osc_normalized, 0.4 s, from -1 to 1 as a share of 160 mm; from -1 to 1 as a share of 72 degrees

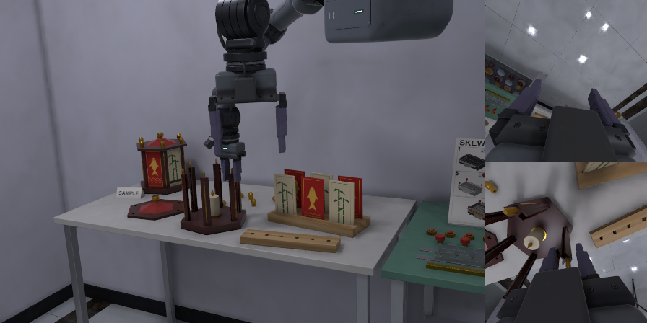R 255 -513 182, 0 0 -100, -57 83 0, 38. L 440 330 462, 0 0 -100, 94 -34 0, 94. Base. Camera 681 1125 628, -27 -94 -23, -96 29 -5

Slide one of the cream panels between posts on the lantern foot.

[0.006, 0.004, 0.355, 0.000, 0.000, 0.000, 0.19, 0.000, 0.000, 0.000, 0.000, 0.000, 0.000, -1.00, 0.000, 0.000, 0.000]
